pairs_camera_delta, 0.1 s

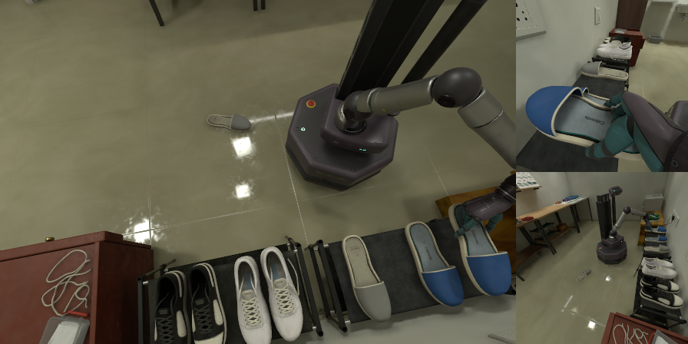R 690 193 787, 10 81 58, -99 14 -2, 59, tips 15 -1 125, 14 100 125, 6 45 62, -10 43 56, -22 42 50. Base. Camera 1308, -3 -36 -93

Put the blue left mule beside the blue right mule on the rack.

position x=+16 y=+14 z=-8 rotation rx=-0.5 ry=-0.9 rz=-2.3 grip=-15 thumb thumb_x=+2 thumb_y=+18 thumb_z=+1 index index_x=+1 index_y=-16 index_z=+3 middle middle_x=+0 middle_y=+0 middle_z=+0 ring ring_x=+0 ring_y=+0 ring_z=+0 little little_x=+0 little_y=+0 little_z=+0
